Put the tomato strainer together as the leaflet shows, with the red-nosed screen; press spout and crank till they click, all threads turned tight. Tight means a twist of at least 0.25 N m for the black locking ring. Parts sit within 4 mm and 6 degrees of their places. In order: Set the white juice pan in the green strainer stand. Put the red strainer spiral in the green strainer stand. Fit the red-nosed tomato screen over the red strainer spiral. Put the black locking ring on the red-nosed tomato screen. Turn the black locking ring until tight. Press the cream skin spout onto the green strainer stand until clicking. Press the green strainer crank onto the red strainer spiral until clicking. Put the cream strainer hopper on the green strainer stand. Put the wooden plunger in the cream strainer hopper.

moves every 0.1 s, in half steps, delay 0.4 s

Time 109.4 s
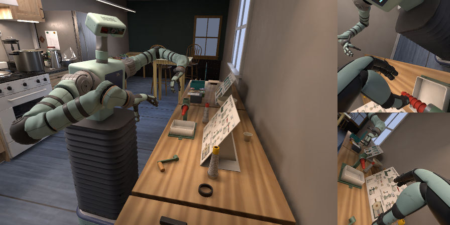C521 R478567433530588537566453559081t513490603i518589604m503590605e386568391 L516576553518597485563500577045t513490604i520432606m506432605e480524632

Ri502500500
Rm502500500
hold
hold
hold
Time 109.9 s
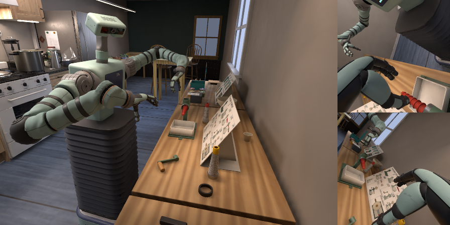C521 R478567433530588537566453559081t513490603i519589604m504590605e385568391 L516576553518597485563500577045t513490604i520432606m506432605e480524632

hold
B500500501
B503503509
B507509524
B511515539
L506502510 B515520552
B518523561
B519525565
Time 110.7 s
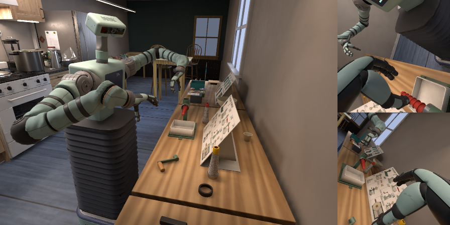C521 R479567434530588537565453560081t513490603i520589604m506590605e388568391 L516576554519597486562499578045t513490604i520432606m506432605e480524633

B518525565
B517523561
B515519552
B511514538
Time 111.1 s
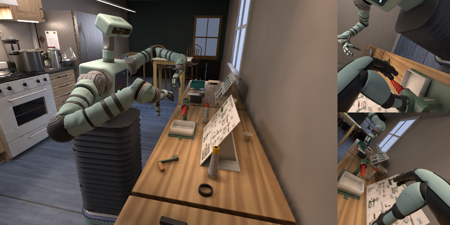C521 R501567454523588541555453569081t513490603i520589604m506590605e417568397 L519577578520597489550500587045t513490604i520432606m506432605e471524650

B506509523
hold
hold
hold
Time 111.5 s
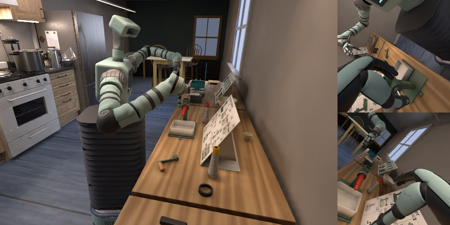C521 R522567482516588544541453578081t513490603i520589604m506590605e449568410 L517577607522597492533500594045t513490604i520432606m506432605e456524669

hold
hold
hold
hold
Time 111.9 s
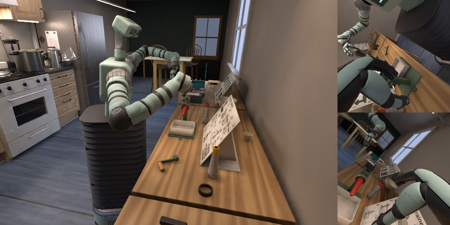C521 R526567488514588545538453580081t513490603i520589604m506590605e456568413 L515576613522597493529500596045t513490604i520432606m506432605e452524672

hold
hold
hold
R502480503t500504501i500493501m500496500
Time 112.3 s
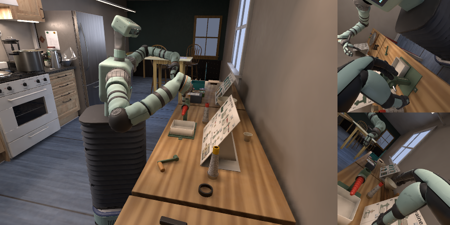C521 R526567488514588545538453580081t513490603i520589604m506590605e456568413 L515576612522597493529500596045t513490604i520432606m506432605e452524672

R511464515499500498500t500509501i500487501m500490500
R528468546496500493500t500511501i500486501m500488500
R547480579493500488500t500513500i500489500m500488500
R554494596490500483500t500511500i500496500m500489500
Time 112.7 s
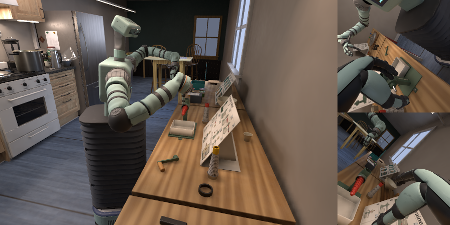C521 R525567487514588545538453580081t513490603i520589604m506590605e456568413 L515576612522597493529500596045t513490604i520432606m506432605e452524672

R556504599491500480500t500504500i500496500m500495500e598508552
R554512600490500483500t500501500i501500500e594524562
R550516600489502485500t500512499i500494499m500496499e592522574
R550520600489502488500t500502500i500499500m500498500
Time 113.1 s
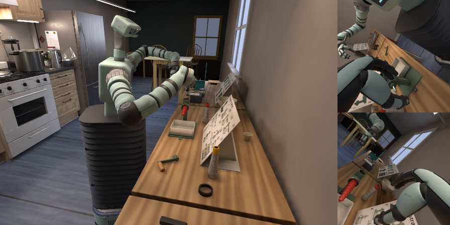C521 R532562497517589542536454581062t513501605i520574606m505578605e468561416 L515576612522597494529500596045t513490604i520432606m506432605e452524672

R550524600489502492500t500511499i499494499m500493499
R550526600487504498500t500497500i500501500m500500501
R551528602486506503500t500497500m500501500
R549530603486508508500
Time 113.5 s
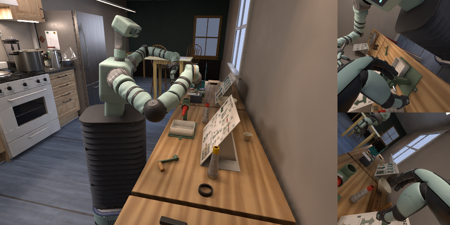C521 R546565519528590535531458585051t513508605i520571605m505572605e489564429 L515576613522597494529500596045t513490604i520432606m506432605e452524672

R547534600485512513500m500501500
R546540598483516519500
R542546595483518523500
R536558585484520525500
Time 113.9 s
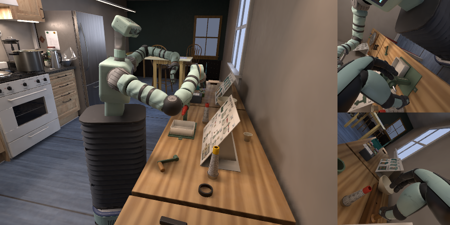C521 R558571541528593525533466588045t513512604i520568605m505569605e506565450 L515576613522597493529500596045t513490604i520432606m506432605e452524672

R529568568484522525500
R518560540489518518500
R504544516494510510500
R499522503
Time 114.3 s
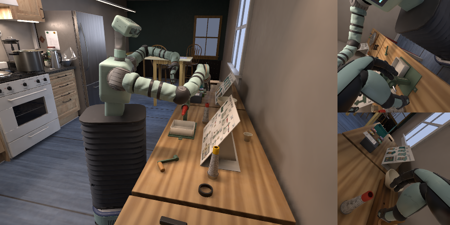C521 R567580560517598512544481588048t513509604i520569605m506570605e515560477 L515577613522597493529500596045t513490604i520432606m506432605e452524672

R496504497500502500500
R496498497
hold
R497500499
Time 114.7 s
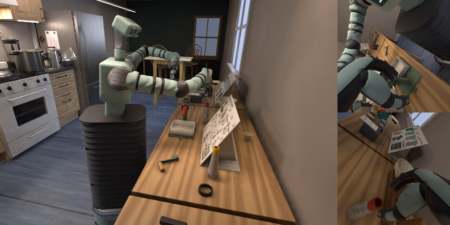C521 R573594573500600500557500582048t513509604i520569605m506570605e516559495 L515577613522597493529500596045t513490604i520432606m506432605e452524672

R499510498
R498520497
R496532497
R496542497
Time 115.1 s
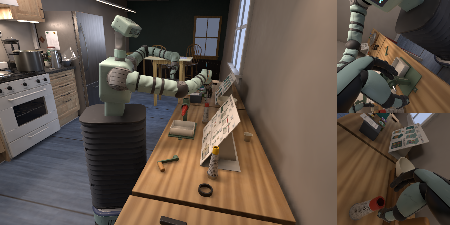C521 R573595573500600500558500581048t513509604i520569605m506570605e515560496 L515576613522597493529500596045t513490604i520432606m506432605e452524672

R498548497
R498552497
R497546499
R497536499
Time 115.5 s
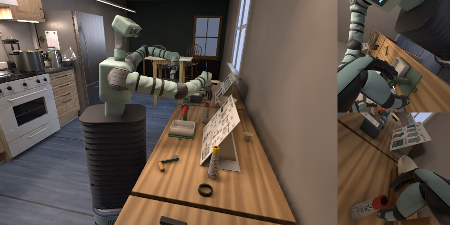C521 R573601573500600500558500581048t513509604i520569605m506570605e515562496 L515577613522597493529500596045t513490604i520432606m506432605e452524672

R498524497
R498518497
R496508497
hold
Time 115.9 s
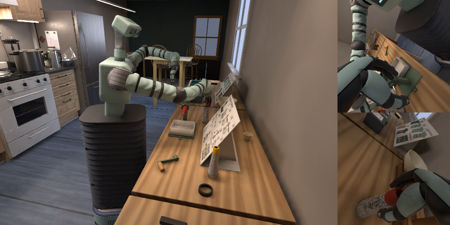C521 R573611573500600500558500581048t513509604i520569605m506570605e513568497 L515577613522597493529500596045t513490604i520432606m506432605e452524672

hold
hold
hold
R498496497
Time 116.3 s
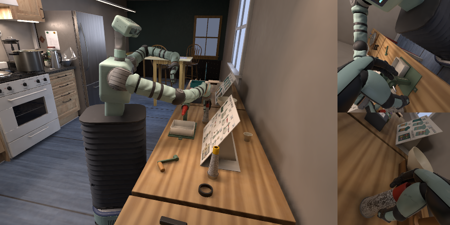C521 R573617573500600500558500581048t513509604i520569605m506570605e512570498 L515577613522597493529500596045t513490604i520432606m506432605e452524672

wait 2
Rt500503500i500497500m500497500
R496496497t500509500i500492500m500492500
Rt500512500i500488500m500488500
Rt500511500i500488500m500488500
Rt500503500i500499500m500498500
Rt501513497i499495499m500495498
Rt502525491i499490497m499489495
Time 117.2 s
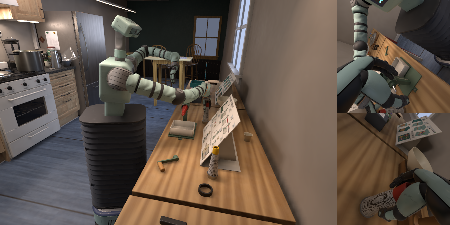C521 R573617573500600500558500581046t513510604i520568605m505568605e512570498 L515577613522597493529500596045t513490604i520432606m506432605e452524672

Rt503531487i498485495m499485493
Rt503528488
R496490497t503529488i498483495m500482493
R496482497
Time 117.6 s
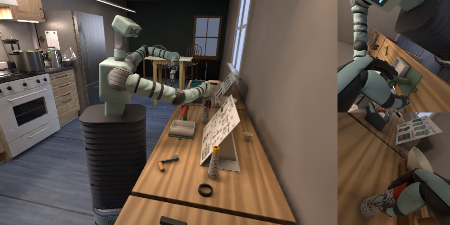C521 R573617573500600500558500581027t513520604i520559605m506560605e512570498 L515577613522597493529500596045t513490604i520432606m506432605e452524672

R496468497
R498456497m499483493
R498456497
R496464497
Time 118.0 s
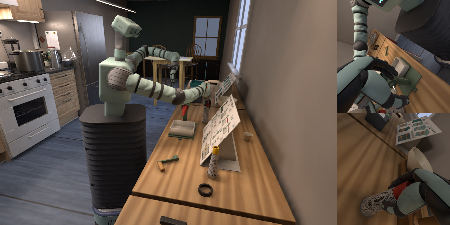C521 R573617573500600500558500581023t513523604i520558605m505559605e512570497 L515577613522597493529500596045t513490604i520432606m506432605e452524672

R496478497
hold
hold
hold
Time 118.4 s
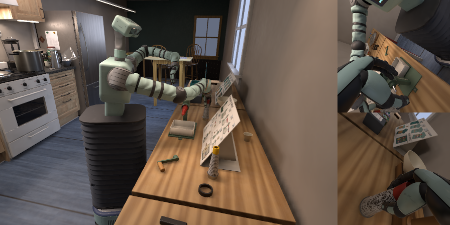C521 R573609573500600500558500581023t513522604i521557605m505558605e514567496 L515577613522597493529500596045t513490604i520432606m506432605e452524672

hold
R495478496
R495456491501500502500
R492434477511508508500
R487418464525518516500
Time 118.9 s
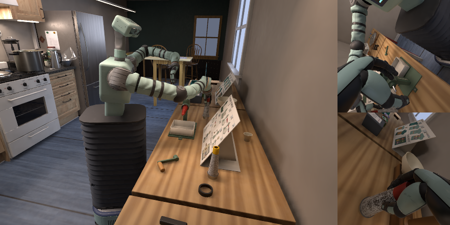C521 R573607573500600500558500581023t513522604i521557605m505558605e514566496 L515577613522597493529500596045t513490604i520432606m506432605e452524672

R483424454531522522500
R479438447534522524500
R477450444535522526500
R477460442535520526500
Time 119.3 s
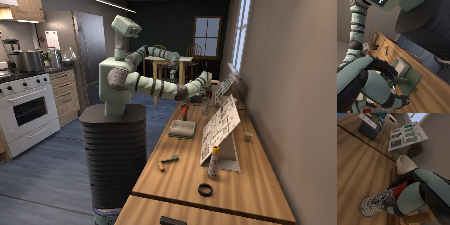C521 R572598571498600504560498580023t513522604i521557605m505558605e515563492 L515577613522597493529500596045t513490604i520432606m506432605e452524672

R475468439538520527500
R471474436538518527500
R467480434539516524500
R465486430541516523500
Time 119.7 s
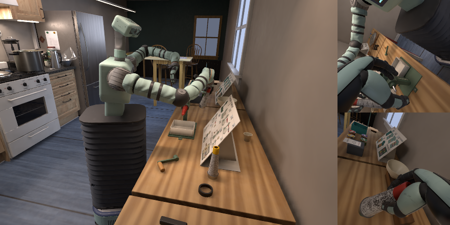C521 R567583560482593533575491565023t513522604i520557605m505558605e514565475 L515577613522597493529500596045t513490604i520432606m506432605e452524672

R463490427541516523500
R460496421541516520500
R454504414545514518500
R447512410545514514500
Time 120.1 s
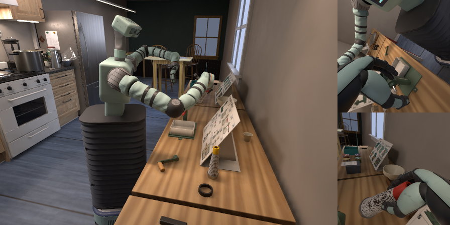C521 R560578547473574561585489551023t513522604i520557605m505558605e507572458 L515577613522597493529500596045t513490604i520432606m506432605e452524672

R443520408543514508500
R440526405540514502500
R438532406536516498500
R437538409533518493500
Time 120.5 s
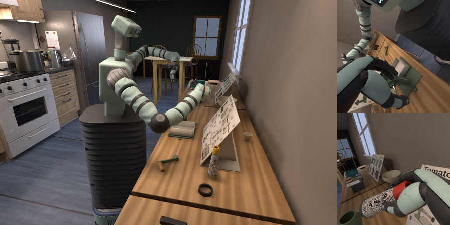C521 R551577530474547584592487536023t513522604i520557605m505558605e490583441 L515577613522597493529500596045t513490604i520432606m506432605e452524672

R437544414527520487500
R436550419523522484500
R434558424518526483500
R435566433515528482500
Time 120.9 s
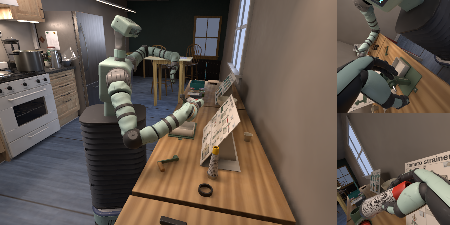C521 R538583509485521597596479519023t513522604i520557605m505558605e463598433 L515576612522597493529500596045t513490604i520432606m506432605e452524672

R440572463513530481500
R448574493509530483500
R470548519504518491500
R493518532
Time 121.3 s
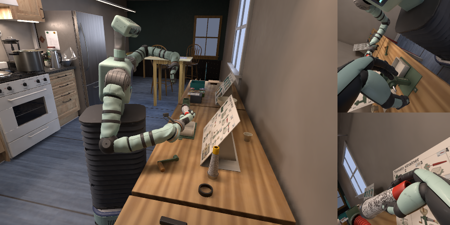C521 R527593493503508600595468500023t513522604i520557605m505558605e433612443 L515576612522597493529500596045t513490604i520432606m506432605e452524672

R500504521
R500500504
hold
hold
